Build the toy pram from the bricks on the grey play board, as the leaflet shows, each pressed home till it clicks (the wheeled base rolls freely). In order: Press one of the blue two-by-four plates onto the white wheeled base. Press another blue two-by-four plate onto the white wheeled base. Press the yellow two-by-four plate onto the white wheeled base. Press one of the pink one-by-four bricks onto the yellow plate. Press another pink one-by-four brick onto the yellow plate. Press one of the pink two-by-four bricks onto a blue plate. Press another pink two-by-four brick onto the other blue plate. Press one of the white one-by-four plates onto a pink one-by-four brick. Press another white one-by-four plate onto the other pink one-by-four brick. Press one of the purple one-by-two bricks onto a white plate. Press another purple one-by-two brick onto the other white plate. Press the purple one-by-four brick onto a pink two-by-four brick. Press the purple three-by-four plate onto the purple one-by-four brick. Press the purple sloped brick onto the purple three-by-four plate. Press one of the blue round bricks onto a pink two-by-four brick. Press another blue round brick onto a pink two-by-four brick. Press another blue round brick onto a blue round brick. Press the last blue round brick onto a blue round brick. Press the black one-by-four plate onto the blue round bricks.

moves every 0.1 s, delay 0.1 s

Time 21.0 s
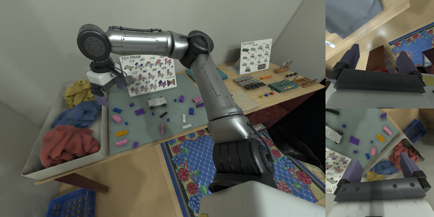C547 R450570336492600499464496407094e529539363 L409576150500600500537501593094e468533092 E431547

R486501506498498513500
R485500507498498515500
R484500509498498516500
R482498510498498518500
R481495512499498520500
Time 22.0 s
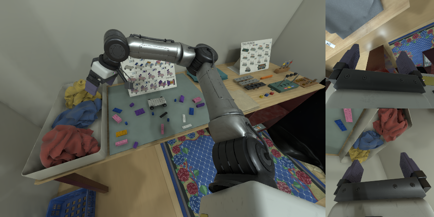C547 R432564348433574493483475405094e541552369 L409576150500600500537501593094e468533092 E431547

R492475524506498529500
R497472524508498530500
R502468524510498530500
R508465525513499531500
R514463525515500532500
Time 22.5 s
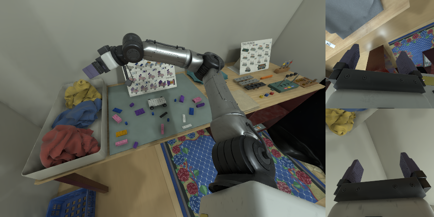C547 R430550360405531496499485401094e553560371 L409576150500600500537501593094e468533092 E431547

R522464524519500531500
R529466523525501530500
R533471520531503528500
R533482513534503523500
R531492505536503518500
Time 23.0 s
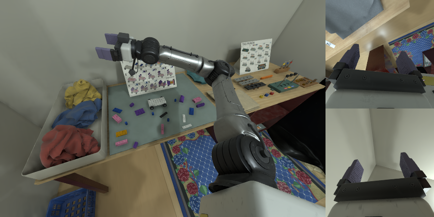C547 R444533371402479499495528404094e568568369 L409576150500600500537500593094e468533092 E431547

R530499500537503514500
R528505495537502511500
R528511491537500508500
R527518487538498506500
R526524485539497504500
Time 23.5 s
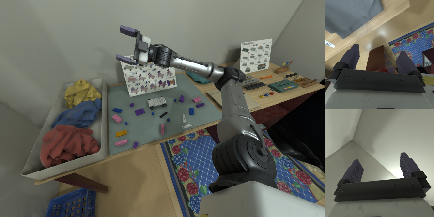C547 R459535369408465481481580443094e581572366 L409576150500600500537500593094e468533092 E431547

R526531484538496501500
R526538485538496498500
R526543487537495496500e521506490 Le500500500
R526547489536493494500e519506490
R528550493534493491500e519505489
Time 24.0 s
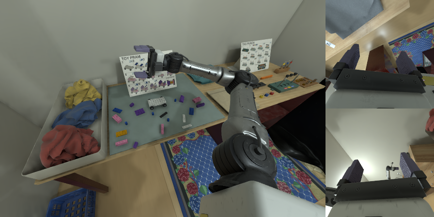C547 R473554362411488456485599505094e593575360 L410576150500600500537500593094e468533092 E431547

R530553496533493489500e520503488
R532554500532492487500e519503488
R534554504530492485500e518502488
R535553507528493484500e517501488
R538550510526493483500e516500488
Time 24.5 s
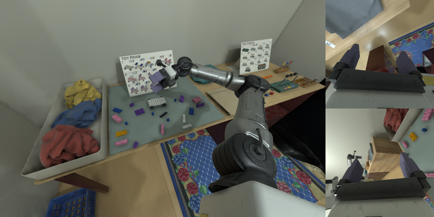C547 R490581361420535451501581558094e603576354 L409576150500600500537501593094e468533092 E431547

R540547513524493481500e516500488
R542543515522494481500e515499488
R542539516520495481500e514500488
R543534517519495480500e514501488
R542529516517496481500e512500489
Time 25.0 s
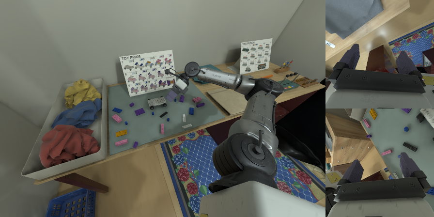C547 R512604368444576466514549586094e611576347 L409576150500600500537501593094e468533092 E431547

R541525516515497481500e511498490
R541521516513497482500e509498491
R539516515511498483500e509499491
R536513513510499484500e507501492
R532510511509499485500e508500492
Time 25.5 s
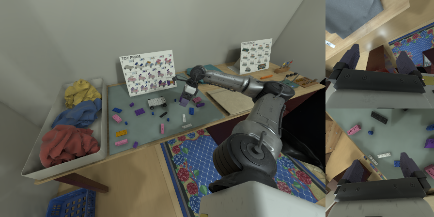C547 R533616377474595485521520596094e616576342 L409576150500600500537501593094e468533092 E431547

R528507510508499487500e507499493
R526506508506499489500e504499495
R523504507505500491500e504498495
R518503506504500492500e505499495
R514502504503500493500e503499497
